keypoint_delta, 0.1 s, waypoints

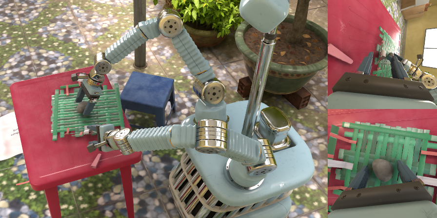R -313 1295 1350, -42 88 -21, -48 -2 88, 80. L -240 1231 1124, -63 50 59, -10 -81 58, 52. Camera 1832, 2 69 72, 100 -3 0

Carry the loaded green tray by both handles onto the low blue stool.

R501498501503501496496500503 L491515520498500498497499497
